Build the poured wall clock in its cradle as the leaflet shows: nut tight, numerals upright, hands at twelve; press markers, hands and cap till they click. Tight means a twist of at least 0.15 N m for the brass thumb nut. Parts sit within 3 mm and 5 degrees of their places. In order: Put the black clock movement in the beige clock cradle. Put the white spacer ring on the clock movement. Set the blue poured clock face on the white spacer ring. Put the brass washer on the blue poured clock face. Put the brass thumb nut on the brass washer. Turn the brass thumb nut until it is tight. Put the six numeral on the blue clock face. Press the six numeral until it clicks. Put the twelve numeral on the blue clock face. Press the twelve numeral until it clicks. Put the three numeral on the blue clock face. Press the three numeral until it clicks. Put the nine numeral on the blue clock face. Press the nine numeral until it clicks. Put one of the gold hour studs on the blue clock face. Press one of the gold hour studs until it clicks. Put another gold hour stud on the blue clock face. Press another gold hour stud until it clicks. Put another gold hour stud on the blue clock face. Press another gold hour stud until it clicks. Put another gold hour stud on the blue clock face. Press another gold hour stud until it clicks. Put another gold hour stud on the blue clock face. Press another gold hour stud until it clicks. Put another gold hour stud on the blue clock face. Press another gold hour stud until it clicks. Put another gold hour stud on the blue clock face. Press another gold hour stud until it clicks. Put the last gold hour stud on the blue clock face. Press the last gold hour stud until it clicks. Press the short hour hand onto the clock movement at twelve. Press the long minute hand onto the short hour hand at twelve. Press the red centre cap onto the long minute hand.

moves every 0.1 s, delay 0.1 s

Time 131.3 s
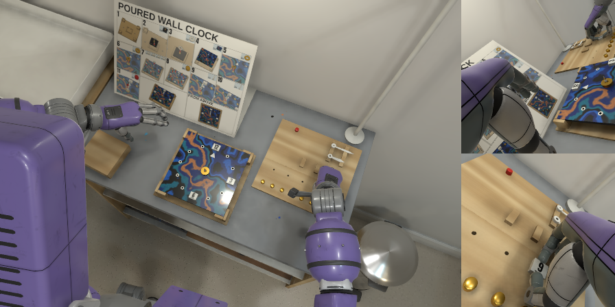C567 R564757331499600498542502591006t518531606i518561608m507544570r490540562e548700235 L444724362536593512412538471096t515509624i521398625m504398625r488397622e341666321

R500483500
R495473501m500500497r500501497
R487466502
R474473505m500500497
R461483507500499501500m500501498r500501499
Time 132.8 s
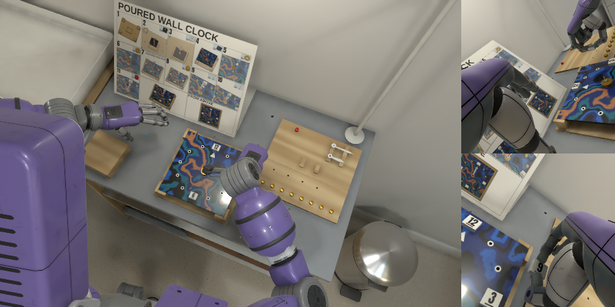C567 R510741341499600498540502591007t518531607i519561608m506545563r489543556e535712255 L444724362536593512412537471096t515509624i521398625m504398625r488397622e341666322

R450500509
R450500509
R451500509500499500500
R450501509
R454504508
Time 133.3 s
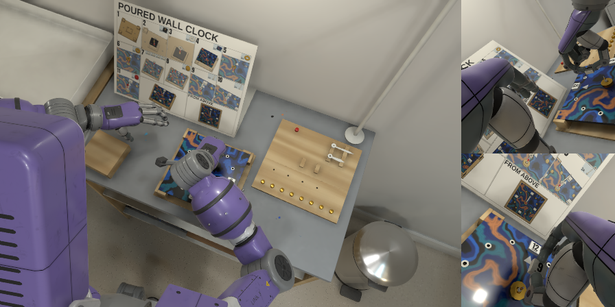C567 R482741346499600498539502592007t518531607i519561608m506545563r489543556e519717269 L444724362536593512412537471096t515509624i521398625m504398625r488397622e341666322

R460510507e473503515
R474517505
R488521502
R496515500
hold
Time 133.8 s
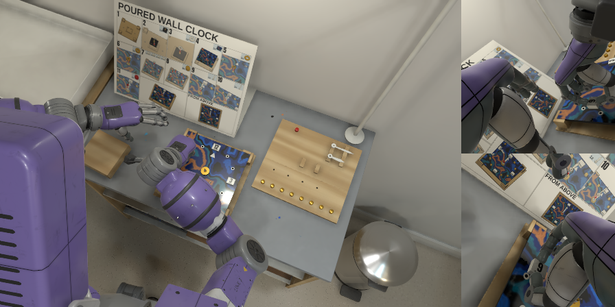C567 R465747349500600498539502592007t518531607i519561608m506545563r489543556e507720275 L444724362536593512412537471096t515509624i521398625m504398625r488397622e341666321

hold
hold
R500501500500499500500
R500502500
R500504500
R500504500
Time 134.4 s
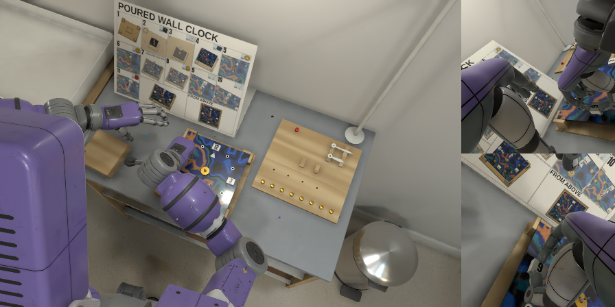C567 R465749349500600498538502592007t518531607i519561608m506545563r489543556e507720274 L444724362536593512412538471096t515509624i521398625m504398625r488397622e341666321

R500504500
R500505500
R501506500
R501505500
R500503500
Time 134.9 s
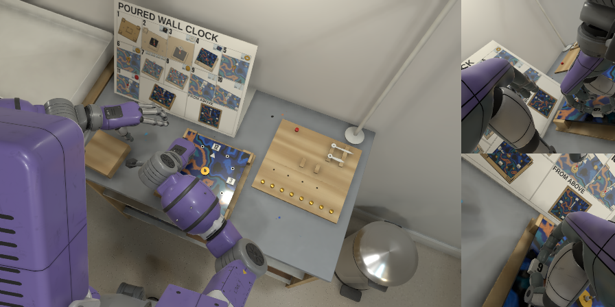C567 R465752349499600498538502592007t518531607i519561608m506545563r489543556e506721273 L444724362536593512412538471096t515509624i521398625m504398625r488397622e341666321

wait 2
Rt500503499i501495498
R500500500t500500501i500499500
R500499500t500499500i500501500
R500498500t500498500i500502500
R500495500t500497499i500502499
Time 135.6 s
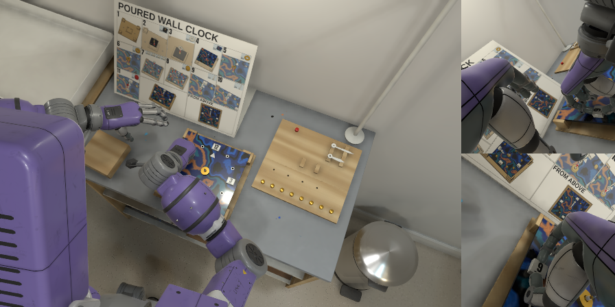C567 R465752349500600498538502592008t518530607i519561609m506545563r489543556e506721273 L444725362536593512412537471096t515509624i521398625m504398625r488397622e341666321

R501493501i500502500
R503495507i500502500m500500501
R505498513t499501500i499502500m500499505r500498505
R504501511m500499506r500499505
R502502504m500500506r501499505
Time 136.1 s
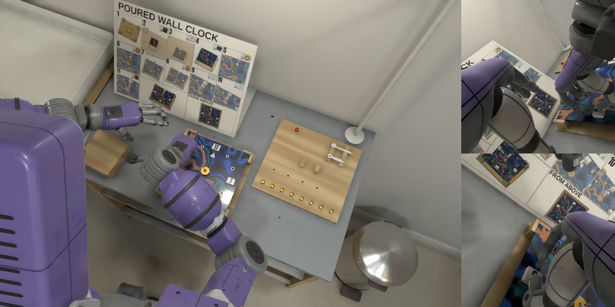C567 R466750352500600498538502592012t518528607i519565608m506545564r489542557e506720275 L444724362536593512412538471096t515509624i521398625m504398625r488397622e341666321

R500502500m500500506r501499505
R500502500m500499505r500499505
R500502500
hold
hold
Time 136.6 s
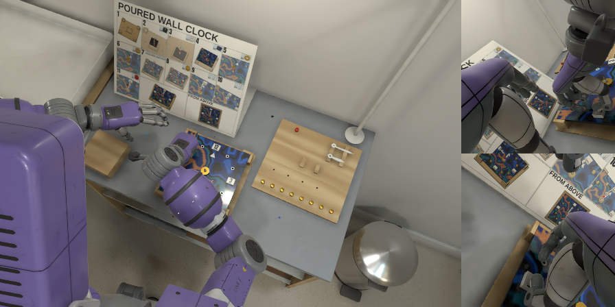C567 R466750353499600498538502592010t517529606i518565608m506543573r490540565e506720275 L444724362536593512412538471096t515509624i521398625m504398625r488397622e341666321

R500504500
R500506500
R500508499t501500501
R500511499500500500500
R500512500t502499502
R501513500t502498503
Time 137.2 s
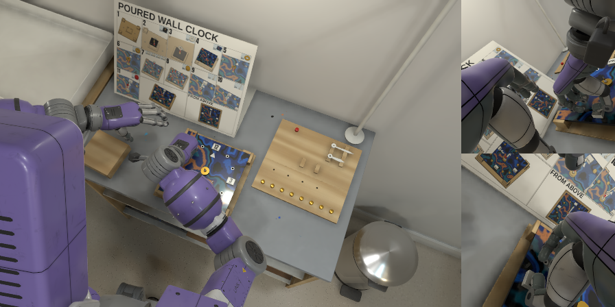C567 R466751353499600499538502592009t516530604i518565608m507543574r490540566e506720275 L444724361536593512412538471096t515509624i521398625m504398625r488397622e341666321

hold
hold
R502505501t503496505
R502498501e503498503
R501494501t503496506e503497504
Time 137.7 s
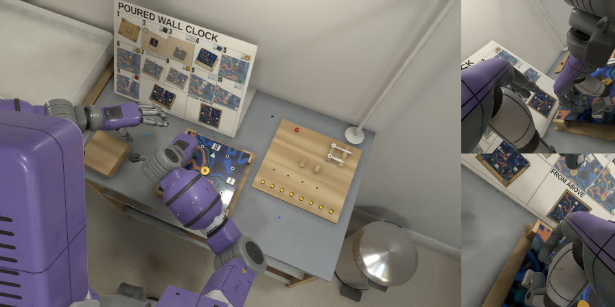C567 R466751353499600498538502592010t517530605i518565608m507543574r490540566e506720275 L444725361536593512412537471096t515509624i521398625m504398625r488397622e341666322

R502491499t502497504e503497502
R511483496501497500500e513495498
R524477493501494500500t499501498
R538484490502491500500t498502497
R546495487502488500500t498502497m500500501
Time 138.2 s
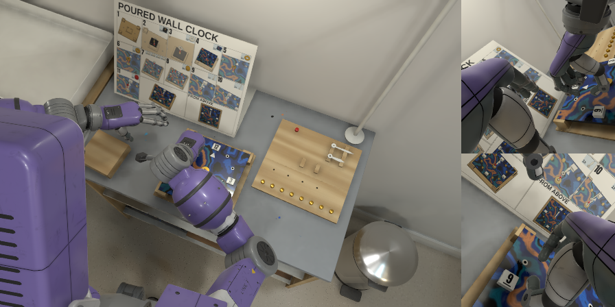C567 R473743351499600500532500595012t519527608i518565608m506543574r490540566e512718275 L444724362536593512412538471096t515509624i521398625m504398625r488397622e341666321

R548500485502487500500
R550500485502487500500e545483463
R550500486502488500500e543478463
R549500486502488500500
R550501485502487500500
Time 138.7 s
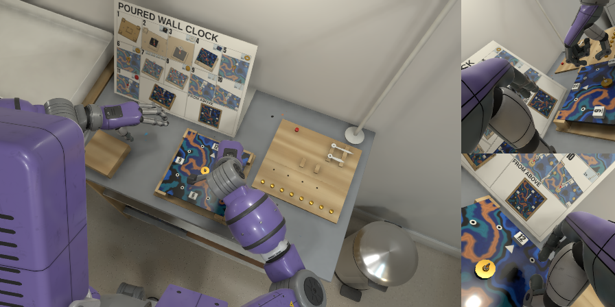C567 R500743343500600504509496599011t517528606i518565608m506543574r490540566e536710256 L444724362536593512412538471096t515509624i521398625m504398625r488397622e341666321

R548501486502488500500
R544506487502490500500
R537513489501492500500
R524520493500494500500
R512522497501496500500
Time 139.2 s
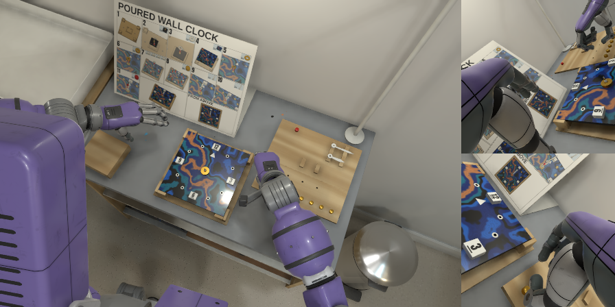C567 R523746336499600506490494599011t517528606i518565608m506543574r490540566e550698239 L444724362536593512412538471096t515509624i521398625m504398625r488397622e341666321

R504516499
hold
hold
hold
R499510500
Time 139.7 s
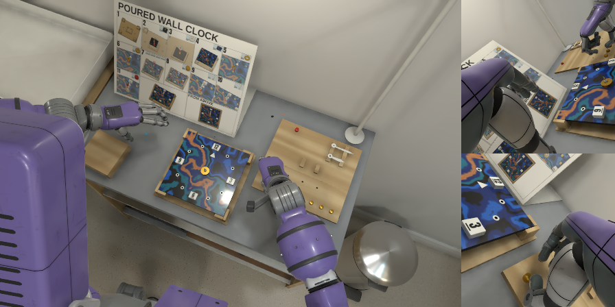C567 R525752336499600507488493599011t517528606i518565608m506543574r490540566e550698237 L444724362536593512412538471096t515509624i521398625m504398625r488397622e341666321

R500519499
R500517499
R500509500
R500505500
hold
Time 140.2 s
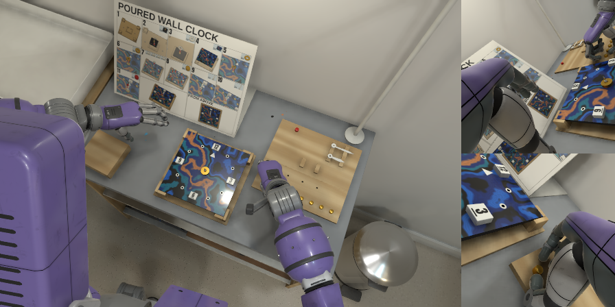C567 R525758336499600507488493599011t517528606i518565608m506543574r490540566e548701237 L444724362536593512412538471096t515509624i521398625m504398625r488397622e341666321

hold
Rt500504501i500495500
hold
Rt500504500i501495500
Rt500503500i501495500
